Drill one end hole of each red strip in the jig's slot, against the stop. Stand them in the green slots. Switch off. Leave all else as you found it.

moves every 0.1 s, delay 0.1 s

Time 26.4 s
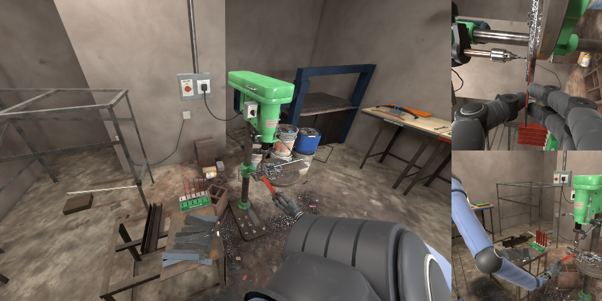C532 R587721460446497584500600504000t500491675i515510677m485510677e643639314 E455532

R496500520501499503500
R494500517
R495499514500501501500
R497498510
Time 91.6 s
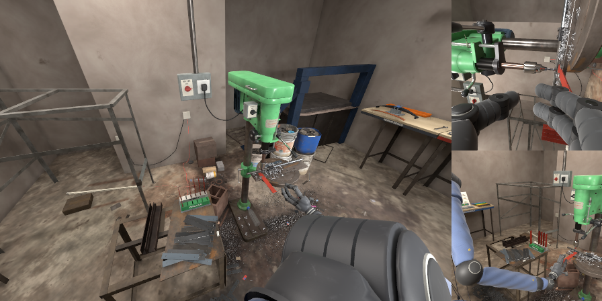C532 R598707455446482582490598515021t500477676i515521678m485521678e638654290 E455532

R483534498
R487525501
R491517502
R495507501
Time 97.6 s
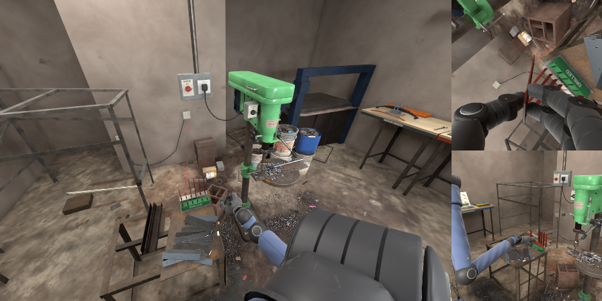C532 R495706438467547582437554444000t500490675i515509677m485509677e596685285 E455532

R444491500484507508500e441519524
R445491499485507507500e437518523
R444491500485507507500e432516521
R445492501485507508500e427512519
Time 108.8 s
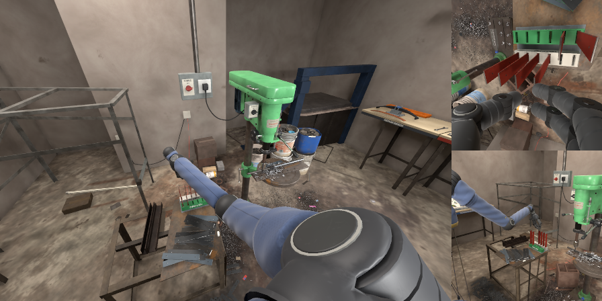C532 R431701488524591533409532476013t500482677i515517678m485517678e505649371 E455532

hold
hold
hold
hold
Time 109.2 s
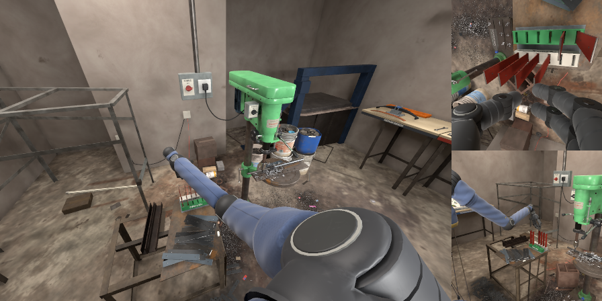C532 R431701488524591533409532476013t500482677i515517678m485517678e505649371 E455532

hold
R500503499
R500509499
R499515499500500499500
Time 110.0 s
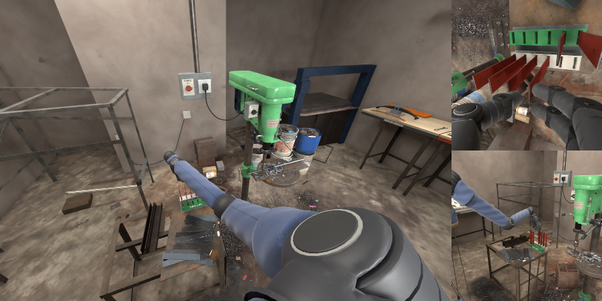C532 R431711488525591533409533476013t500482677i515517678m485517678e503649370 E455532

R500517498
R500514498
R501510498
R501504498
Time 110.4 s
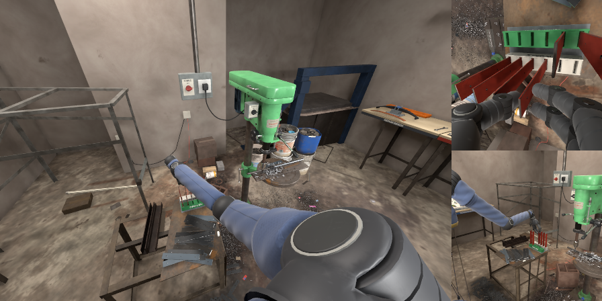C532 R431719488525591533409533476013t500482677i515517678m485517678e502650369 E455532

hold
hold
Rt500504500i500496500m500496500
R500498499t500505500i500495500m500495500
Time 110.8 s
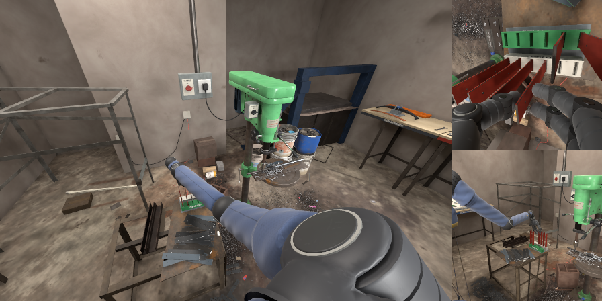C532 R431720488524591533409533476013t500482677i515517678m485517678e502650369 E455532

Rt500505500i500495500m500495500
Rt500505500i500495500m500495500
Rt500505500i500495500m500495500
Rt500501500i500499500m500499500
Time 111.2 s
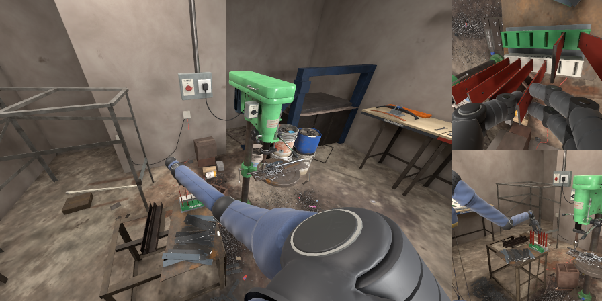C532 R431720488524591533409533476003t500487677i515512678m485512678e502650369 E455532

Rt500511494i500492496m500492496
Rt500522488i500484492m500484492
Rt500529482i500477488m500477488
Rt500528484m500478489
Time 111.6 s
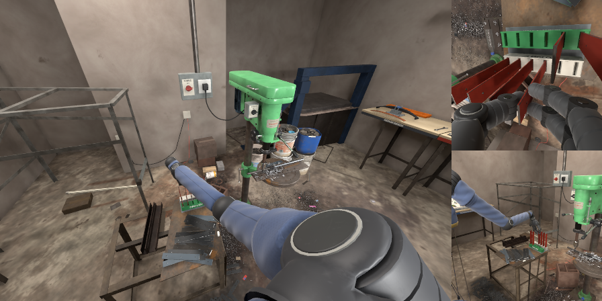C532 R431720488524591533409533476000t500489676i515511678m485511678e502650369 E455532

hold
hold
hold
hold
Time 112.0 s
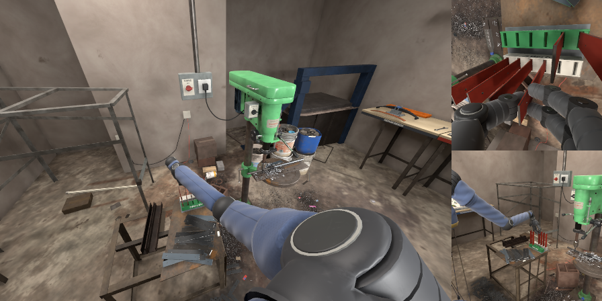C532 R431720488524591533409533476000t500490676i515510677m485510677e502650369 E455532

R501497499
hold
hold
hold
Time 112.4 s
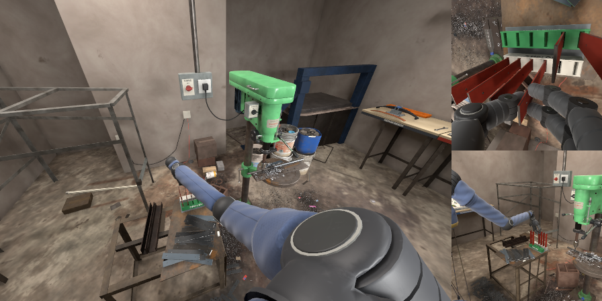C532 R431720488524591533409533476000t500490676i515510677m485510677e502650369 E455532

R501495498499499502500
R501492499498498505500
R502488499497497510500
R502485499496496513500
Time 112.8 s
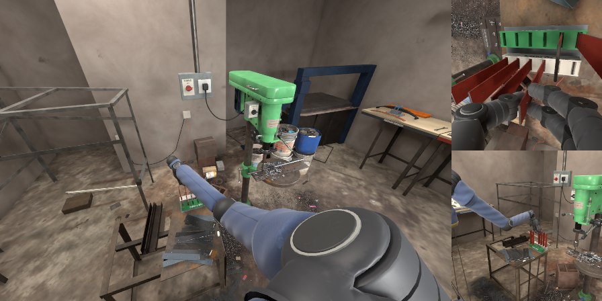C532 R431718488518593531407527473000t500490676i515510677m485510677e504653366 E455532

R504483499495496515500
R503482498496496515500
R505480493498495513500
R507479485501493511500
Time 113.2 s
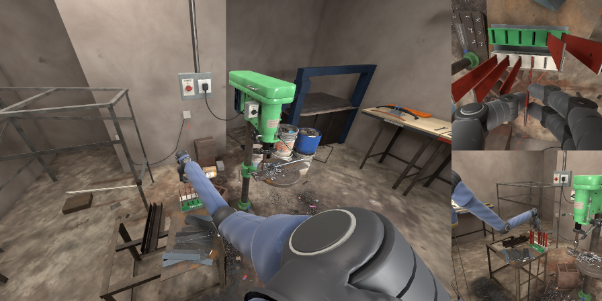C532 R432712488495597525406504466000t500491675i515510677m485510677e501660358 E455532

R512478474506492508500
R517481464509490504500t500524486i500477488m500477489
R522484459511489501500
R525487460513489499500
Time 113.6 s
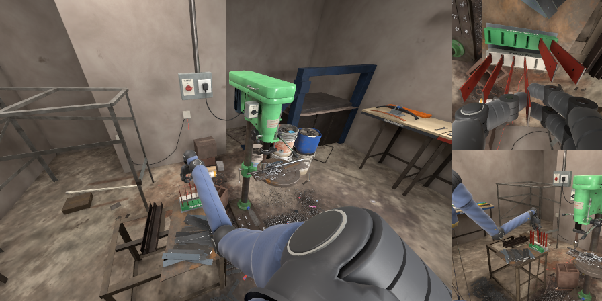C532 R438703477481593532411498454000t500492675i515510677m485511678e506675339 E455532

R533493467514490497500e537530459
R540497475514490496500e546526464
R545499482515491495500e556521470
R549501485516491494500
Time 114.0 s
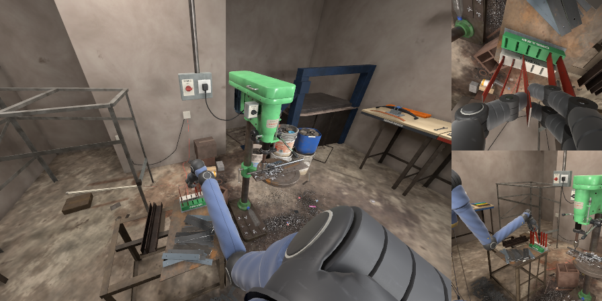C532 R453701465479585547419512442000t500492675i515510677m485510678e526687323 E455532

R551501487516491495500
R551501487517491495500
R550501487517492495500e582500476
R551501487516492494500e583494476
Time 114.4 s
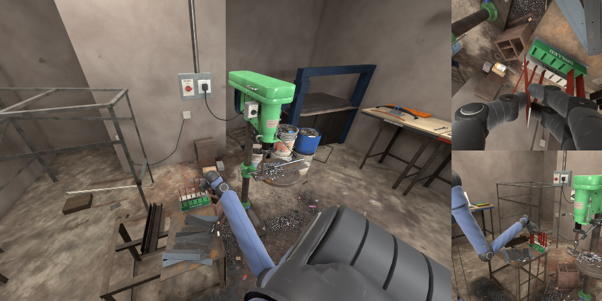C532 R474702460478574564429533438000t500492675i515510677m485510678e559690312 E455532

R551501487516491495500e580490474
R551501487517491495500e577485472
R551502487517492495500e570483469
R551501487517492495500e563481468
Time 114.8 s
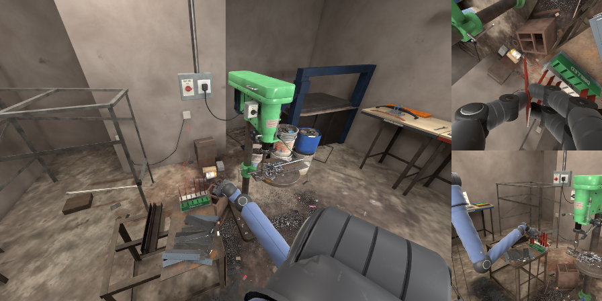C532 R495702456475559576440552440000t500492675i515510677m485510678e591684301 E455532

R551502488517492495500e557480467
R552501488517491494500e551479466
R552501488517491494500t500523487i500476488m500476488e546478467
R551502487517492495500e542477468
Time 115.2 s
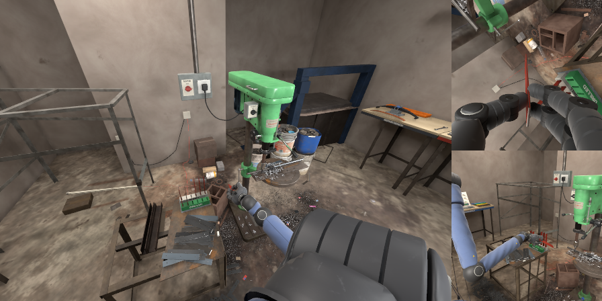C532 R517703452468543585452570447000t500492675i515510677m485510678e613675287 E455532

R551502488517492495500e537477471
R552502488518492495500e534477475
R552501488518492495500e531477479
R552501489517492495500e527478482
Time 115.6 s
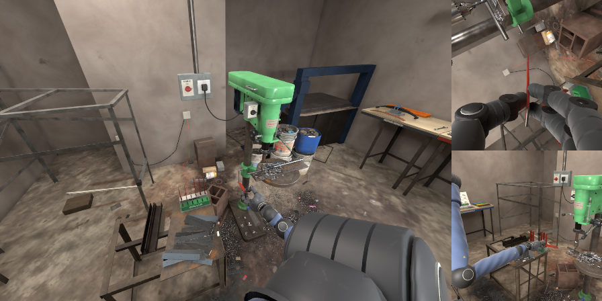C532 R538704447460524588463584461000t500491675i515510677m485510678e629665276 E455532

R550501490517492495500e522480487
R549502490517492494500e518483492
R547503494516495493500e513488497
R541505499515498493500e506495502
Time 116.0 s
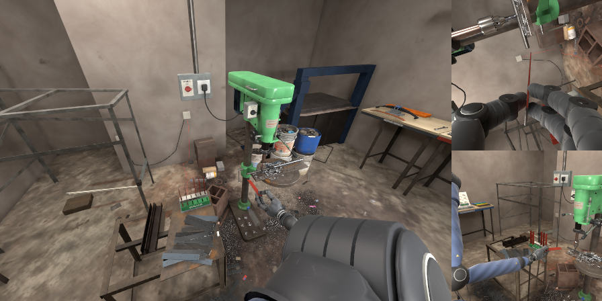C532 R560705443451507587475594478000t500491675i515510677m485510678e637657272 E455532

R535507508514502491500e496504507
R528510514513506490500
R523510517511508490500
R519510517510509490500
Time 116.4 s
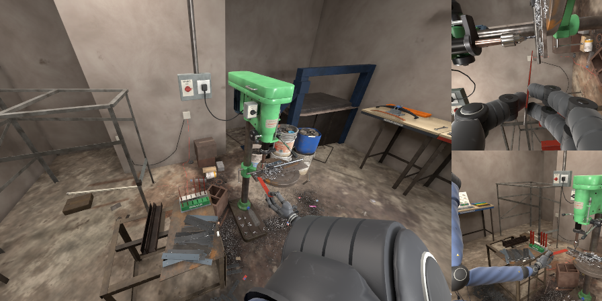C532 R574709447455496589487599498000t500491675i515510677m485510678e634659275 E455532

R514508514508508492500
R509505510506506495500
R505501505503503497500
hold
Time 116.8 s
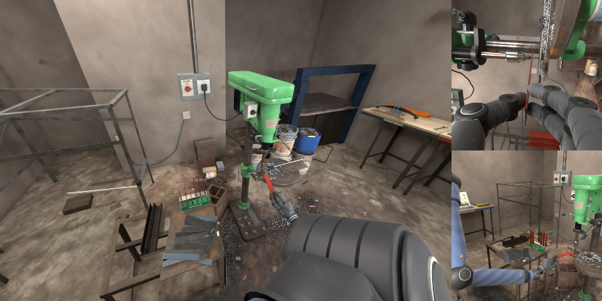C532 R580712453462491592498600508000t500491675i515510677m485510677e630663277 E455532

hold
hold
hold
hold
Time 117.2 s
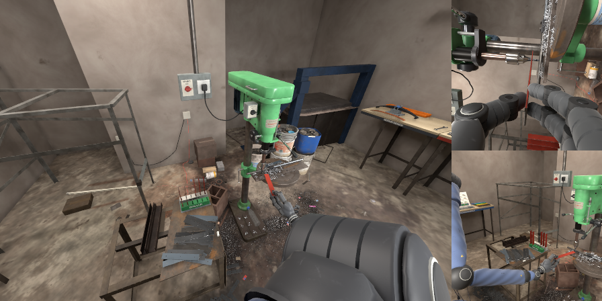C532 R581712453463492592499600508000t500491675i515510677m485510677e630663278 E455532

R499499500
R498499501501500500500
hold
hold
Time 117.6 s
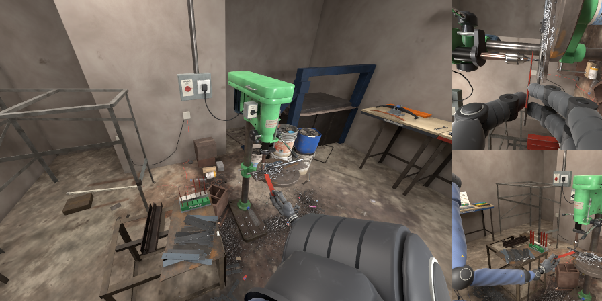C532 R580713454463491592498600509000t500491675i515510677m485510677e630663278 E455532

R500498499
hold
hold
hold
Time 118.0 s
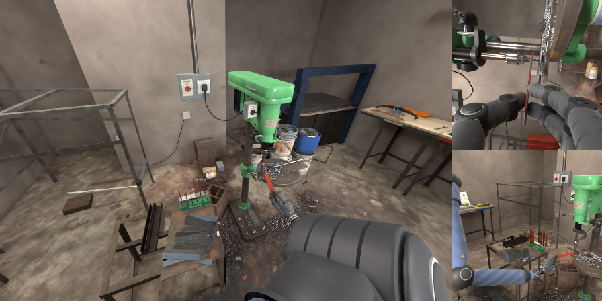C532 R580713454463492592498600509000t500491675i515510677m485510677e630663278 E455532

hold
hold
hold
hold
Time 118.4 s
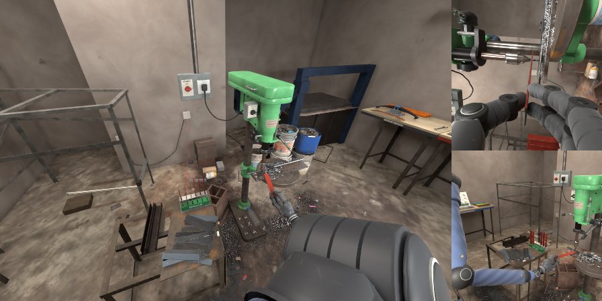C532 R580713454463492592498600509000t500491675i515510677m485510677e630663278 E455532

hold
Rt500523488m500477488
hold
hold
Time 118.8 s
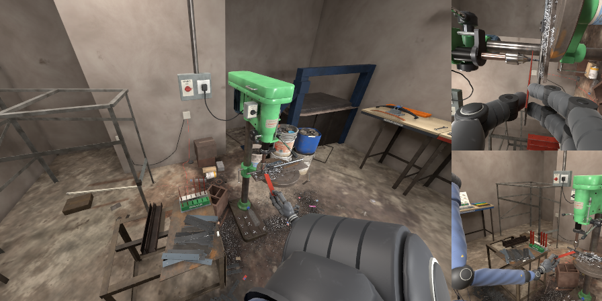C532 R580713454463492592498600509000t500491675i515510677m485510677e630663278 E455532

hold
hold
hold
hold
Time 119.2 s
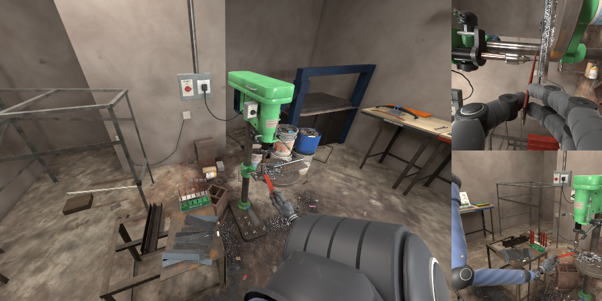C532 R580713454463492592498600509000t500490676i515510677m485509677e630663278 E455532

hold
hold
hold
R501504498500496499500
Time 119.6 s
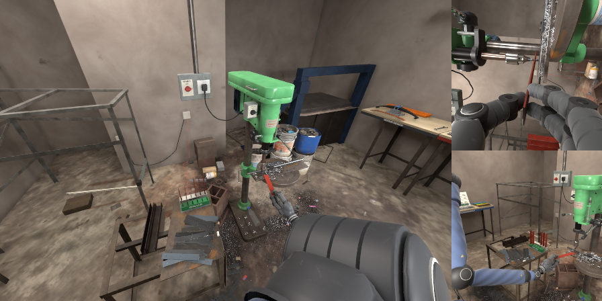C532 R580713454463492592498600509000t500490676i515510677m485509677e630663278 E455532

R502510497499493498500
R502512498499494499500
R500511499
R498507499
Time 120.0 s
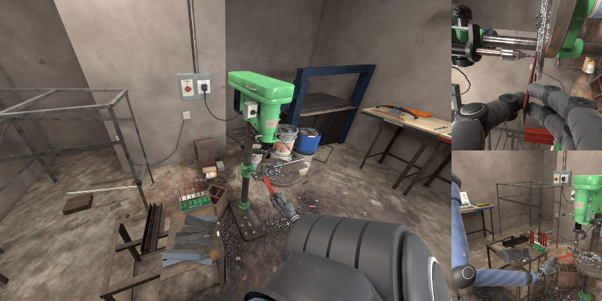C532 R581717453456493590499600507000t500490676i515510677m485509677e632661281 E455532

R498505499500500499500
R499502500499499499500
R501500502499496500500
R509500507500491500500
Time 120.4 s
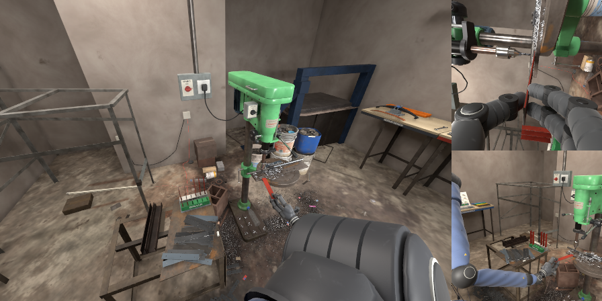C532 R581720453455495589500600506000t500490676i515510677m485509677e633660283 E455532

R518500513500487500500
R518499519500487501500
R512500521500490502500
R504500522500494502500
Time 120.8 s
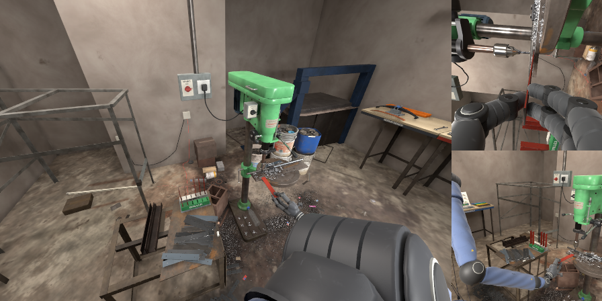C532 R586720459441494581497600506000t500490676i515510677m485509677e635655297 E455532

R498500521501497502500
R495499519501499502500
R495499515
R496499511
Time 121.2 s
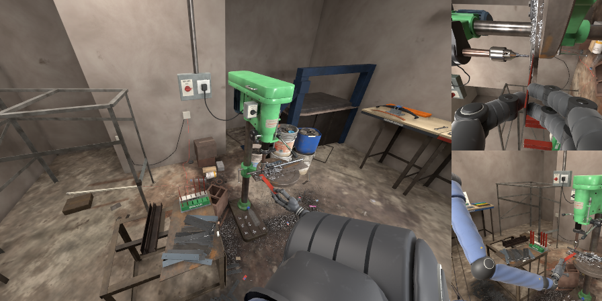C532 R586721467438491578494600506000t500490676i515510677m485509677e631656307 E455532

R497498508
hold
hold
hold
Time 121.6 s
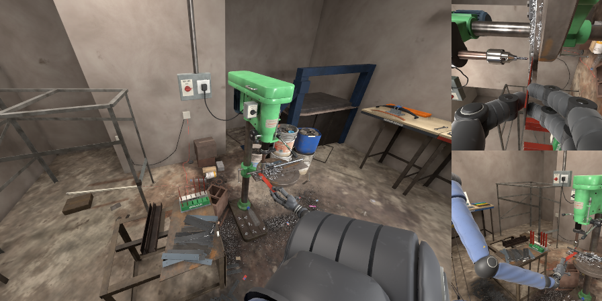C532 R585721470438491578494600506000t500490676i515510677m485509677e630656309 E455532

hold
R499498499
hold
hold
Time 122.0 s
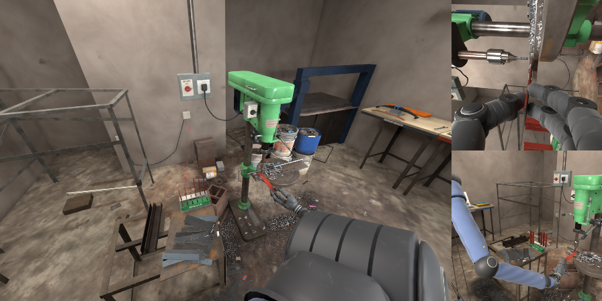C532 R585721470438491578494600506000t500490676i515510677m485509677e630656308 E455532

hold
hold
hold
hold
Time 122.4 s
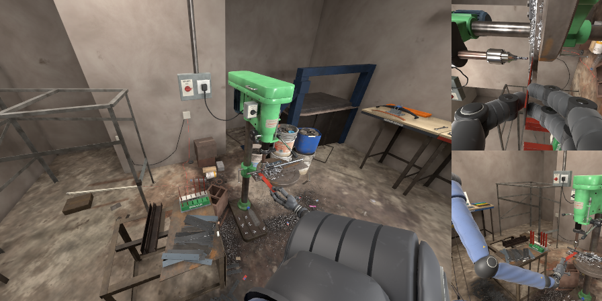C532 R585721470438491578494600506000t500490676i515510677m485509677e630656308 E455532

hold
R500498499
Rt500512494i500488494m500488494
Rt500501500i500499500m500499500
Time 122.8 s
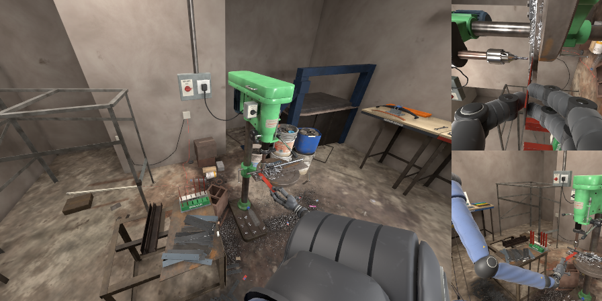C532 R585721470438491578494600506000t500490676i515510677m485509677e630656308 E455532

Rt500499500i500501500m500501500
R499498499t500498500i500503500m500503500
Rt500497499i500503499m500503499
Rt500494500i500505500m500505500
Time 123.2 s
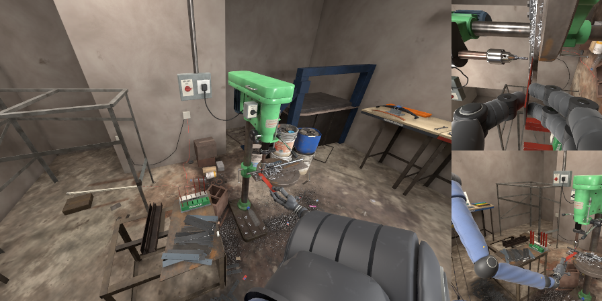C532 R585721470438491578494600506002t500488676i515512678m485512678e630657308 E455532

Ri500505500m500505500
Rt500496501i500504501m500505501
R501498497t500492500i500508500m500510500
R503499492m500508500
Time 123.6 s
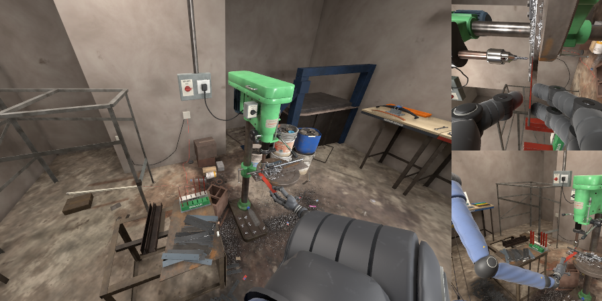C532 R585721470438491578494600506013t500482676i515518678m485518678e630656308 E455532

R505499485500500501500t500494500i500505500m500505500
R508499477m500501500
R511495472m500499500
R515490470501501500500
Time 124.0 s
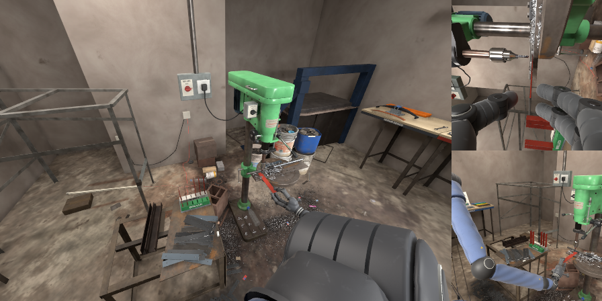C532 R588721463438491578493600506026t500475676i515523678m485524678e634655300 E455532

R518480477501502500500
R520467490502502501500
R522456502502503501500
R522452508502503501500e511489492
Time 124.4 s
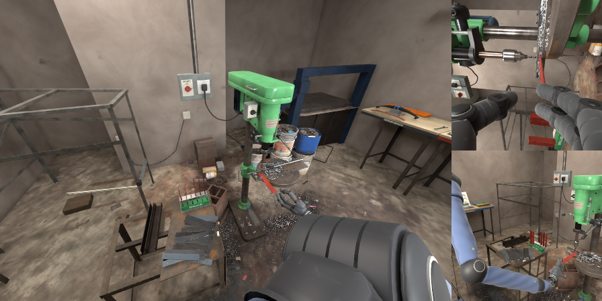C532 R596711456440489580493599508026t500475676i515523678m485524678e642649292 E455532

R522449510503504502500e510490493
R522448510503504502500e510490495
R522449510503504501500
R522449510503504501500
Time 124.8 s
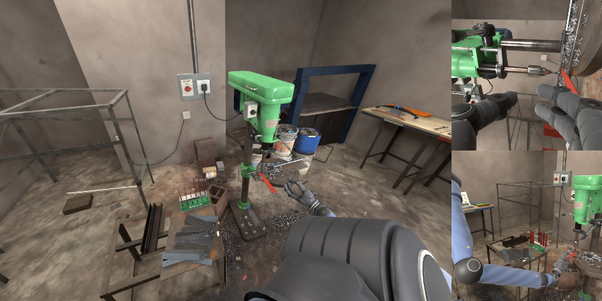C532 R606690461445486583492599511026t500475676i515523678m485524678e648643288 E455532

R522449510502504502500
R522449510502504502500
R519453513503504502500
R514461516503503501500
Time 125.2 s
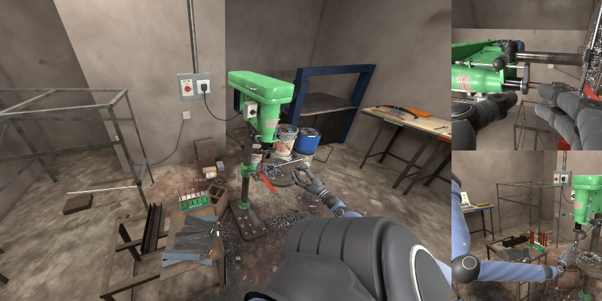C532 R616669465450483585491599514026t500475676i515523678m485524678e653636287 E455532

R506471522502502501500
R497482528e492505526
R491490529e488509529
R490493526501501500500e490506528
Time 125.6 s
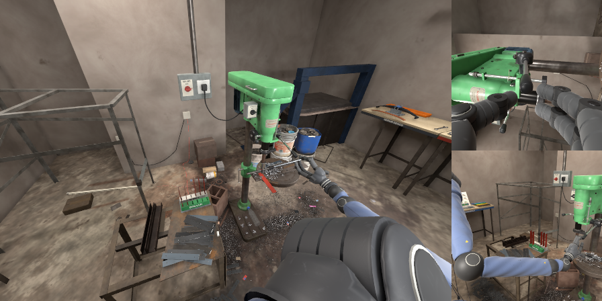C532 R618659476452481586490598516026t500475676i515523678m485524678e651637295 E455532

R492494521
R494495514
R496497508
hold
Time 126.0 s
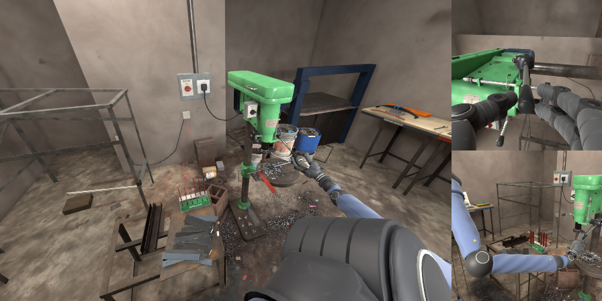C532 R615657484453480586490598517026t500475676i515523678m485524678e650637301 E455532

hold
R499498499
hold
R499498499
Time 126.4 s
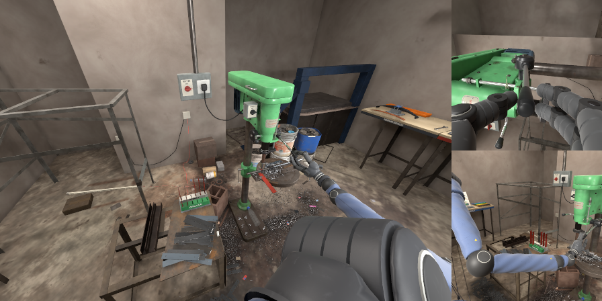C532 R615657484453480586490598517026t500475676i515523678m485524678e649637302 E455532

hold
R499498498
hold
hold
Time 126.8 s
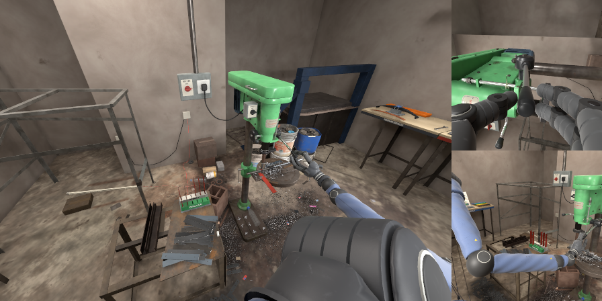C532 R614657484453480586490598517026t500475676i515523678m485524678e650637301 E455532

hold
R499501500t500504500i500497500m500497500
R499504500i500496500m500496500
R498509502501500501500t500499500i500496500m500496500
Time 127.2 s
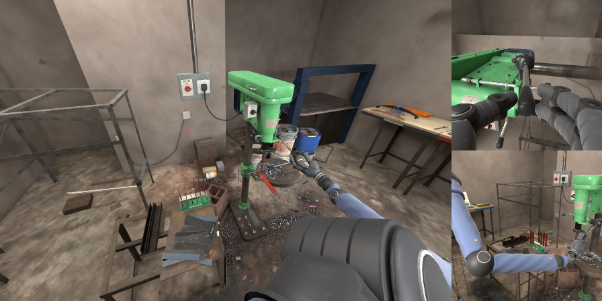C532 R614657484453480586490598517024t500476677i515522678m485522678e649637302 E455532

R497515504502500502500t500499500i500496500m500496500
R496523508503500502500i500496500m500496500
R495527511504500502500i500496500m500496500
R494528513504500502500i500496500m500496500
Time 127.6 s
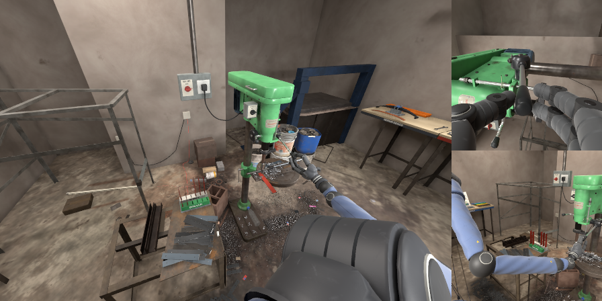C532 R614665487453475585487597521022t500473677i515517678m485518678e642644307 E455532

R494527513504501502500i500496500m500496500
R495520510503501501500i500496500m500496500
R496513507i500496500m500496500
R497507504501500500500i500496500m500496500
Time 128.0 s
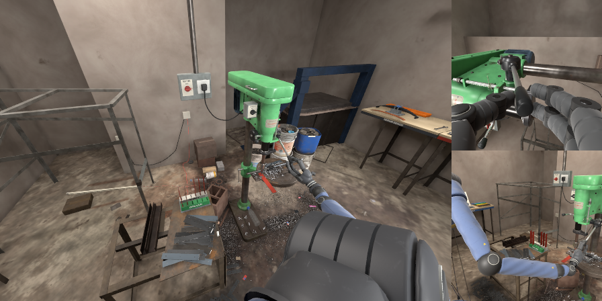C532 R612675491454470584485595526018t500472677i515513678m485513678e633651314 E455532

R498504503i500496500m500496500
R499502503i500496500m500495500
R499501502500500500500t500506498i500498499m500498499
R498502502t500514496i500494497m500493497
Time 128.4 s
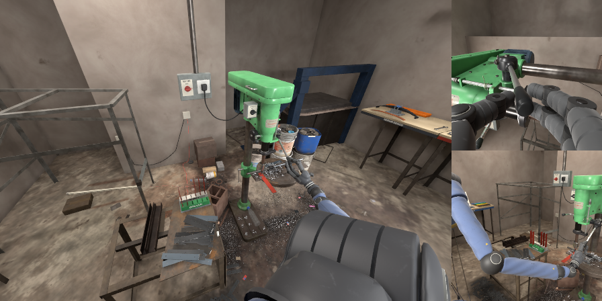C532 R611677493454468583484595527015t500472677i515508678m485510678e631652317 E455532

R498502503t500521492i500490495m500488494
R498502503500500501500t500522492i500489495m500487494
R498502502t500521492m500485493
R498503502500500500500
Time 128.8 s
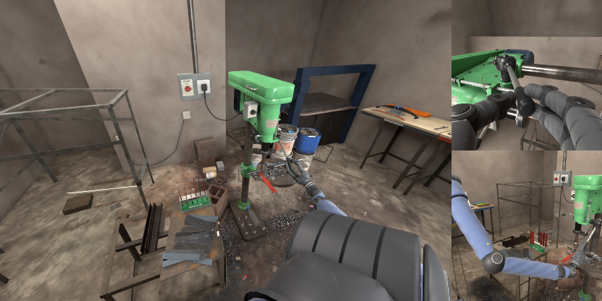C532 R611679494455467583483594528011t500475676i515506676m485510678e629653319 E455532

R499503502
R499504502500500500500
R498505503
R498506504
